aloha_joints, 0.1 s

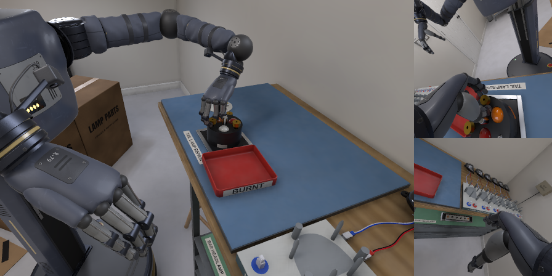R joints 69 70 -45 136 70 -95 58, 431 -262 208, 0 0 -100, 100 0 0, 96, tips 15 -12 123, 21 106 124, 4 106 125, -13 107 122, -28 104 102. L joints 92 48 -95 85 129 -81 -85, 503 198 105, 0 -1 -100, 47 88 -1, 27, tips 15 -26 124, 24 -68 126, 6 -68 125, -10 -40 66, -22 -39 59. Torso joints 692. Base. Camera 595 -430 497, -14 79 -59, 98 18 1
[1.607, 0.833, -1.665, 1.485, 2.253, -1.417, -1.486, 0.28, 0.015, -0.026, 0.124, 0.024, -0.068, 0.126, 0.006, -0.068, 0.125, -0.010, -0.040, 0.066, -0.022, -0.039, 0.059, 1.198, 1.216, -0.778, 2.379, 1.223, -1.656, 1.014, 1.00, 0.015, -0.012, 0.123, 0.021, 0.106, 0.124, 0.004, 0.106, 0.125, -0.013, 0.107, 0.122, -0.028, 0.104, 0.102, 0.692, 0.000, 0.000, 0.000]

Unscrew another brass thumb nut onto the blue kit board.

[1.624, 0.679, -1.697, 1.339, 2.250, -1.683, -1.869, 0.28, 0.015, -0.026, 0.124, 0.024, -0.068, 0.126, 0.006, -0.068, 0.125, -0.010, -0.041, 0.065, -0.021, -0.039, 0.059, 1.199, 1.217, -0.777, 2.378, 1.225, -1.656, 1.013, 1.00, 0.015, -0.012, 0.123, 0.021, 0.106, 0.124, 0.004, 0.106, 0.125, -0.013, 0.107, 0.122, -0.028, 0.104, 0.102, 0.692, 0.000, 0.000, 0.000]
